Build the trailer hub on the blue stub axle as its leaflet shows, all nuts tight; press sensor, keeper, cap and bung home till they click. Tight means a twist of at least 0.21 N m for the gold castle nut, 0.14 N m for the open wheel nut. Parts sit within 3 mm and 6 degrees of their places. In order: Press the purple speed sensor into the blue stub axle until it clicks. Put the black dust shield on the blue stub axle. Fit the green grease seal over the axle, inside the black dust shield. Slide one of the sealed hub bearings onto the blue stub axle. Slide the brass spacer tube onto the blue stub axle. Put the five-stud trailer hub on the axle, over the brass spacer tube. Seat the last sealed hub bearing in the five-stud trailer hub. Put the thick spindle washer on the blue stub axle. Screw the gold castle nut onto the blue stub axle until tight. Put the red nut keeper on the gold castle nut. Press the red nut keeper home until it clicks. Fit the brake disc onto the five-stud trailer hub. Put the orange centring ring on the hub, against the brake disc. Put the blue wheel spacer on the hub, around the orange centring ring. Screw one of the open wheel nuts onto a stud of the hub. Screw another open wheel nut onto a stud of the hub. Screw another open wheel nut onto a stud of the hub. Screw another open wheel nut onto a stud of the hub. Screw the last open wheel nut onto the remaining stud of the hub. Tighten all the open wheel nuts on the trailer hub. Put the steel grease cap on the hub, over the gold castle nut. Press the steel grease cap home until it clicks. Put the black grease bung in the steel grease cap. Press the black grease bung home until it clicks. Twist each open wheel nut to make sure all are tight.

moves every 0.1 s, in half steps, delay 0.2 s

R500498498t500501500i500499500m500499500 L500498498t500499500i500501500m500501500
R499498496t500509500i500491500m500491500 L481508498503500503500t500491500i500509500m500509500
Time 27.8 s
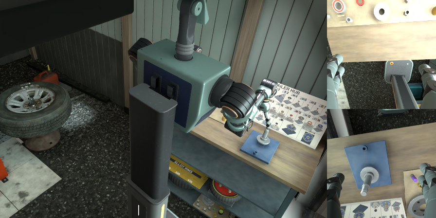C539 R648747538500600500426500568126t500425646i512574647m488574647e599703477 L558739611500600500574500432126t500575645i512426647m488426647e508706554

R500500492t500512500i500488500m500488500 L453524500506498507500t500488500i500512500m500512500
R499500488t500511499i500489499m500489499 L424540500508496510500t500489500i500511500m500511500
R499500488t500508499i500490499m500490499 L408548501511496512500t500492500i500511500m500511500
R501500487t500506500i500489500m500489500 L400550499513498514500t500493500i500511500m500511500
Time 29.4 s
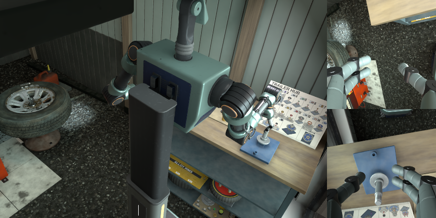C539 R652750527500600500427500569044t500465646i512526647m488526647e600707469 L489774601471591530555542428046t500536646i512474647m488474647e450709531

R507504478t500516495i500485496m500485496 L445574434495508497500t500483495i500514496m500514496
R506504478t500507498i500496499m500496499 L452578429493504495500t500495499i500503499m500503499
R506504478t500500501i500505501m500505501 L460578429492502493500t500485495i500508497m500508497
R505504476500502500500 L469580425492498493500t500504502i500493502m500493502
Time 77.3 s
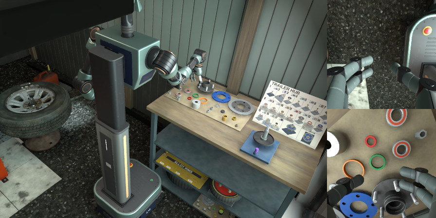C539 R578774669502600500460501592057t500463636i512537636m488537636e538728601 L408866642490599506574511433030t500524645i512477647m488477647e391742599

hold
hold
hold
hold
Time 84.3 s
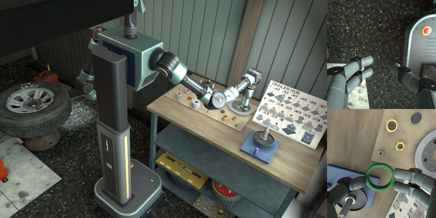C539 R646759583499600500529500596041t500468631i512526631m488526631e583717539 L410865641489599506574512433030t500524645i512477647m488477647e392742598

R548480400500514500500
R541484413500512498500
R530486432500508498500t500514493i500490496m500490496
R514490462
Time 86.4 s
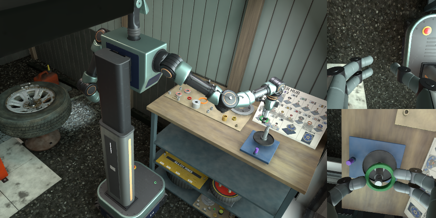C539 R667754549500600499540500591041t500468630i512526631m488526631e595703517 L418865635490599506574512433030t500524645i512477647m488477647e400742592

hold
hold
hold
hold
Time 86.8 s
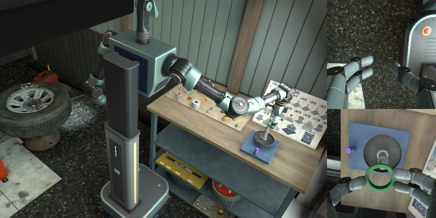C539 R674755543499600500541500591041t500468630i512526631m488526631e601703512 L424865630489599506573512433030t500524645i512477647m488477647e406742588

hold
hold
hold
hold
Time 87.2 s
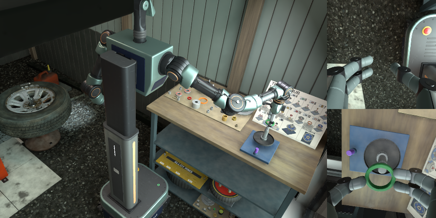C539 R673754544500600500541500591041t500468630i512526631m488526631e600703513 L424865631489599506573512433030t500524645i512477647m488477647e405742588

hold
R496508501500508500500
R497520503500516500500
R493522504500518500500
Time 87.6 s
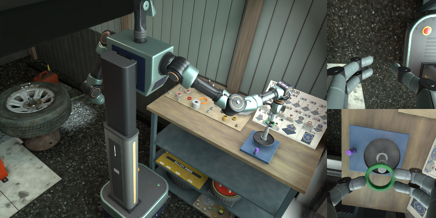C539 R673754544500600500541500591041t500468630i512526631m488526631e600703513 L424865631490599506573512433030t500524645i512477647m488477647e405742588

R493516504500516498500
R495506503
hold
hold
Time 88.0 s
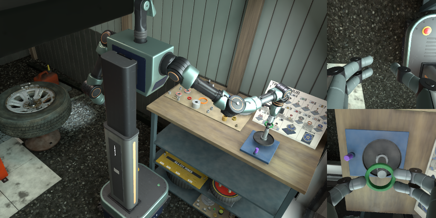C539 R672759545500600500551500586041t500468630i512526631m488526631e599705513 L424865631489599506573512433030t500524645i512477647m488477647e406742588

hold
hold
hold
hold
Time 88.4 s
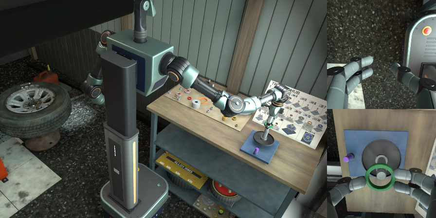C539 R672759545500600500552500586041t500468630i512526631m488526631e599705513 L424865631489599506573512433030t500524645i512477647m488477647e406742588

R498496498
hold
R498496498
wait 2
R500516500500500502500
R502538502
R500554502
R500558500
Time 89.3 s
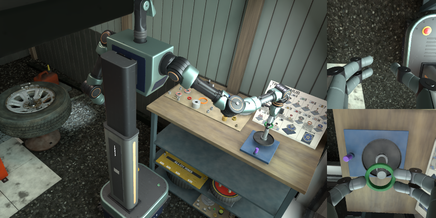C539 R673760545500600500552500586041t500468630i512526631m488526631e600706514 L424865631489599506573512433030t500524645i512477647m488477647e406742588

R498558498
R496558501
R496552501
R496546501
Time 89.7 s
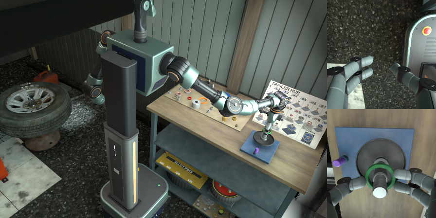C539 R673773545499600500552501586041t500468630i512526631m488526631e599710519 L424865631489599506573512433030t500524645i512477647m488477647e406742588

R498526498
hold
R498496500
hold
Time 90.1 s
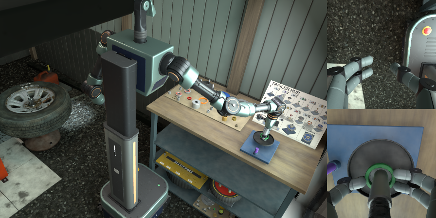C539 R673782545499600500552501586041t500468630i512526631m488526631e598713523 L424865631489599506573512433030t500524645i512477647m488477647e405742588

hold
R498500500
R500502500498500500500
R498506500
R498506500
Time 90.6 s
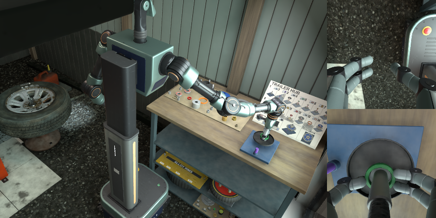C539 R673783545499600500552500586041t500468630i512526631m488526631e598713523 L424865631489599506573512433030t500524645i512477647m488477647e406742588

hold
R498502498
hold
hold
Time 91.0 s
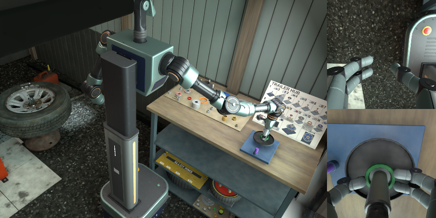C539 R673784545499600499552501586041t500468630i512526631m488526631e598713525 L424865631490599506573512433030t500524645i512477647m488477647e406742588

Rt500508497i500495499m500495499
Rt500500501i500499500m500499500
Rt500499502i500502500m500502500
Rt500497504i500503500m500503500
Rt500496506i500505500m500505500
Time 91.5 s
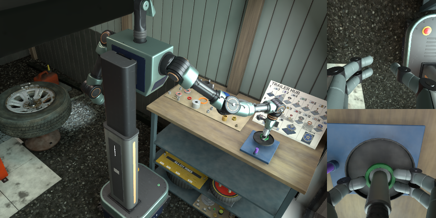C539 R673784545499600499552501586042t500467630i512526631m488526631e598713525 L424865631490599506573512433030t500524645i512477647m488477647e406742588

Rt500493509i500511507m500510507
Rt500493508i500509507
Rt500499502
Rt500502497
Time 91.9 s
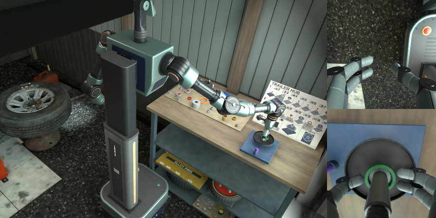C539 R673784545499600499552501586056t500461638i512534635m488534635e598713525 L424865631489599506573512433030t500524645i512477647m488477647e406742588

Rt500502496
Rt500501497
Rt500500499
hold
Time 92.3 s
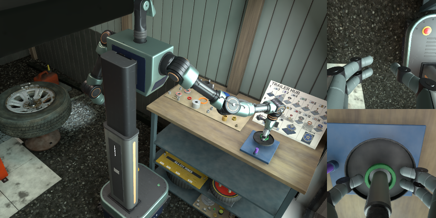C539 R673784545499600499552501586059t500461637i512538638m488538638e598713525 L424865631489599506573512433030t500524645i512477647m488477647e406742588

hold
R498490498
R498476498
R498468500
R496468501
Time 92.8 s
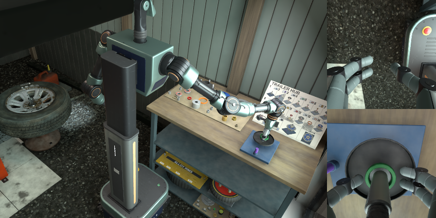C539 R673783545499600499552501586059t500462637i512538638m488538638e598713524 L424865631489599506573512433030t500524645i512477647m488477647e405742588

R496474501
hold
hold
hold
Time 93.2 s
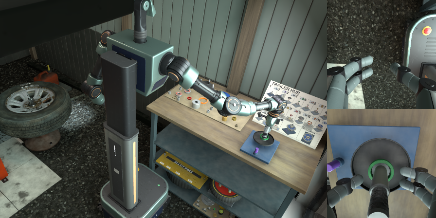C539 R673778545499600499552501586059t500462637i512538638m488538638e598712521 L424865631489599506573512433030t500524645i512477647m488477647e406742588

Rt500500506i500494503m500494503
Rt500505505
Rt500507505i500494503m500494503
Rt500511502i500494503m500494503
Rt500512501i500494503m500494503
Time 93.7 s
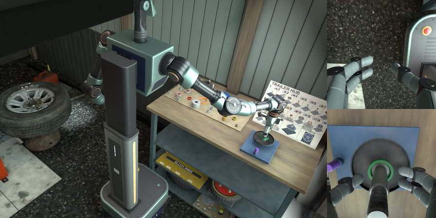C539 R673778545499600499552501586055t500462641i512534640m488534640e598712522 L424865631489599506573512433030t500524645i512477647m488477647e406742588

Rt500511501i500494503m500494503
Rt500505501i500494502m500494502
Rt500501502i500494502m500494502
Rt500499502i500495502m500495502
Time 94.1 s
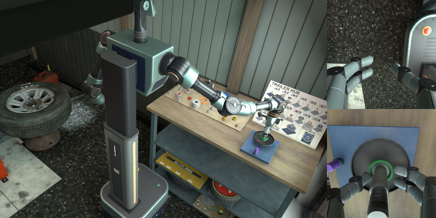C539 R673778545499600499552501586036t500475644i512528644m488528644e598712522 L424865631489599506573512433030t500524645i512477647m488477647e406742588

hold
hold
R495504497
R494512493502502498500
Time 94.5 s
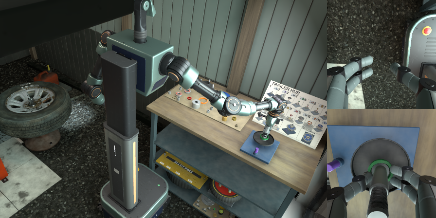C539 R673778545499600499552501586029t500476646i512522646m488522646e598712522 L424865631489599506573512433030t500524645i512477647m488477647e406742588

R494516493
R495518495t500500499
R497524497t500500499
R498528498i500499501m500499501
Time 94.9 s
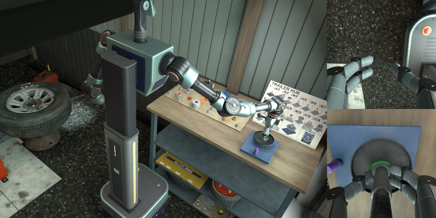C539 R673779545500600500552500585028t500476646i512521646m488521646e598712520 L424865631490599506573512433030t500524645i512477647m488477647e406742588

R498524498t500499501
Rm500498502
Rt500499502i500499501
hold
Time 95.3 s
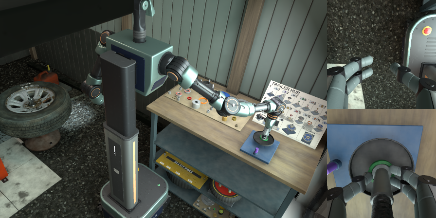C539 R673781545501600500552500585028t500476645i512521647m488521647e598713521 L423865631490599506573512433030t500524645i512477647m488477647e406742588

R497514497t500501500i500501499m500501499
R497502497m500502498
R498490498i500502498m500504498
R498478500i500501499m500503498
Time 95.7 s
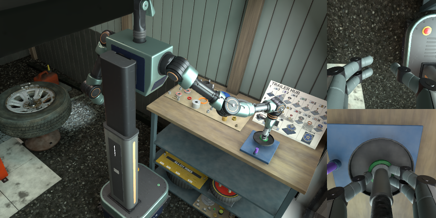C539 R673781545501600500552500585028t500476646i512521647m488520647e598713521 L423865631490599506574512433030t500524645i512477647m488477647e406742588

R498472500500500498500t500499500i500500501m500501500
R496478501m500498501
hold
hold
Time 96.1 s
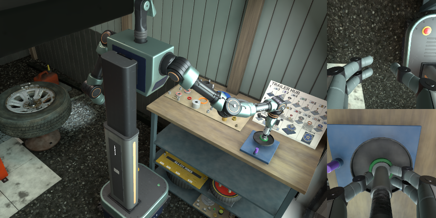C539 R673779544500600500552500585029t500477645i512522646m488524645e598712519 L424865631489599506573512433030t500524645i512477647m488477647e405742588

hold
R498498498
hold
R496496499503508497500
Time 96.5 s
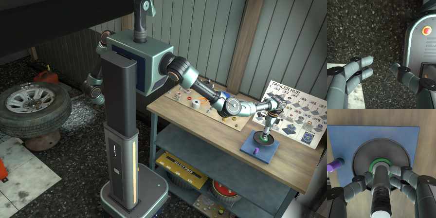C539 R673778545500600499552500585029t500476645i512522647m488521646e598712519 L424865631489599506573512433030t500524645i512477647m488477647e405742588

R495498497509520494500
R495498495512526491500
R495498495512526491500
R495496497511520494500
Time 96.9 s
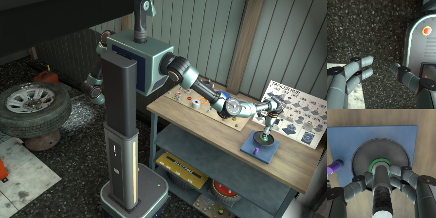C539 R673778545502600502558497582028t500476645i512521647m488521646e597712516 L424865631489599506573512433030t500524645i512477647m488477647e405742588

hold
hold
hold
hold
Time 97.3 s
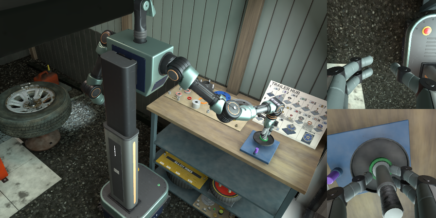C539 R672778544508599508568489572028t500476645i512521647m488521646e595710509 L424865631489599506573512433030t500524645i512477647m488477647e405742588

hold
hold
hold
hold
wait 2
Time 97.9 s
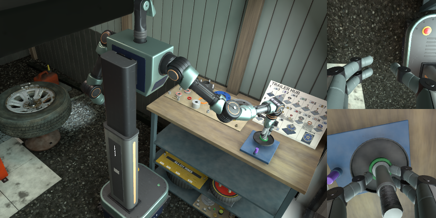C539 R672778544508599508568489572028t500476645i512521647m488521646e595710509 L424865631489599506573512433030t500524645i512477647m488477647e405742588

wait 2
R498512500
R498526500
R498530500
R498522500
R498522500t500500501
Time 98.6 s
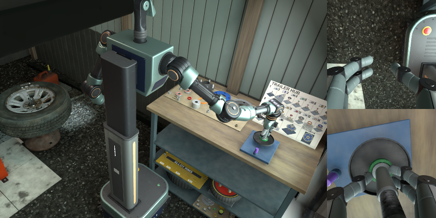C539 R672781544508599508568489572028t500476645i512521647m488521646e595711510 L424865631489599506573512433030t500524645i512477647m488477647e406742588

R498526500
R498526500t500500502
Rt500499503i500498500m500499501
Ri500497500
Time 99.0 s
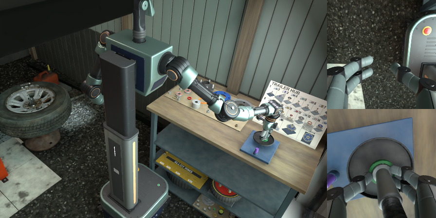C539 R672782544508599508568488572028t500477645i512522647m488521646e595712512 L423865631490599506573512433030t500524645i512477647m488477647e406742588

Rt500498503i500495500
Rt500497502i500494499m500497500
R498512500
R498496500
R498484498t500499499i500501500m500500499
R495476497502502498500t500500497
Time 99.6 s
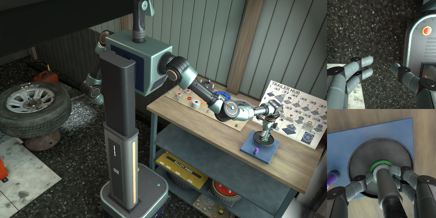C539 R672782544508599508568489573027t500477646i512521647m488521647e595712512 L423865631490599506574512433030t500524645i512477647m488477647e406742588

R496478499
Rt500500499i500501500
R496494501t500500501
L500500500
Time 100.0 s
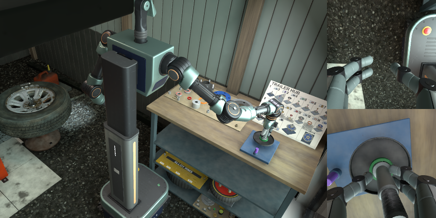C539 R672779544509599508568488572028t500476645i512521647m488521646e595710508 L424865631489599506573512433030t500524645i512477647m488477647e405742588

Rt500500501
Rt500493503i500507502m500508503
Rt500477505i500524505m500525505
Rt500464503i500537503m500541503
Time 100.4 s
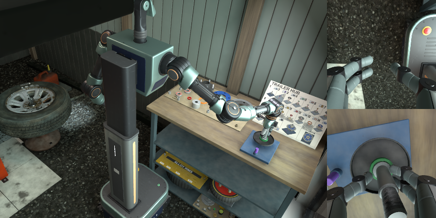C539 R672779544509599508568488572028t500476645i512521647m488521646e595710507 L424865631489599506573512433030t500524645i512477647m488477647e405742588

Rt500460498i500543497m500542497
Ri500531495m500530495
Rt500482496
Rt500492497i500507498
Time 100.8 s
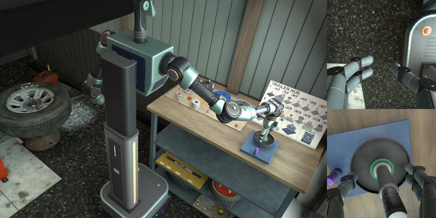C539 R672778544509599508568488572099t500442650i512556651m488559651e595710507 L424865631489599506573512433030t500524645i512477647m488477647e406742588

hold
R498492500t500504500i500496500m500496500
R498464500t500512500i500488500m500488500
R498432498t500512500
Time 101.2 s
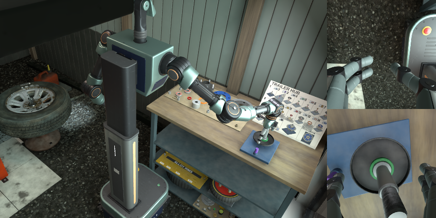C539 R672779544509599508568488572126t500425646i512573647m488574647e595710507 L424865631489599506573512433030t500524645i512477647m488477647e406742588

R496404499t500510499i500490499m500490499
R493396506t500507499i500490499m500490499
R481416537500496500500t500505500i500489500m500490500
R468450570498492500500t500505500i500488500m500489500
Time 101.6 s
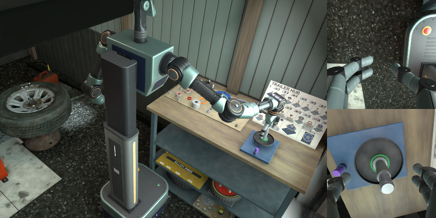C539 R672767544509599508568488572106t500438646i512561647m488561647e596703503 L424865631489599506573512433030t500524645i512477647m488477647e406742588

R459484595498490502500t500506500i500488500m500488500
R457504602498490502500t500508500i500488500m500489500
R453514606498488500500t500509500i500495500m500495500
R453514604496488501500t500509500i500496500m500495500
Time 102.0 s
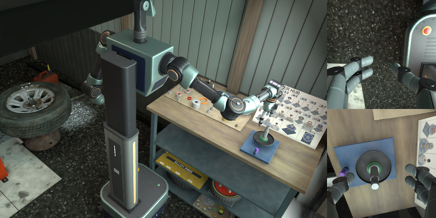C539 R667755556508599508565489575085t500445646i512547647m488548647e597703506 L424865630490599506573512433030t500524645i512477647m488477647e406742588

R451512605496488501500t500509500
R453510602498488500500t500499500i500497500m500498500
R450512599498488500500t500506499i500492499m500491499
R445514598498488500500t500501500i500499500m500499500
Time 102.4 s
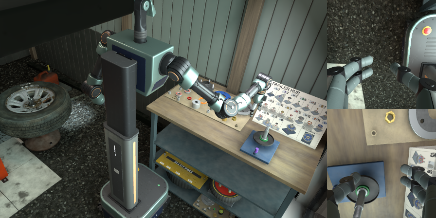C539 R658758578506600506559491580068t500456646i512540647m488541647e595717524 L424865631489599506573512433030t500524645i512477647m488477647e406742588

R442514599498488502500t500511499i500494499m500493499
R439512595498488502500t500502500i500503500m500503500
R438512591496488501500
R434512592498488500500i500504501
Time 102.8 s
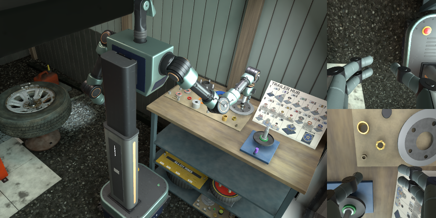C539 R647762599505600505551493585059t500460645i512536646m488536646e589726543 L424865631489599506573512433030t500524645i512477647m488477647e406742588

R431512589498488500500
R429514587498488502500
R426514586498488502500
R426512584498488502500
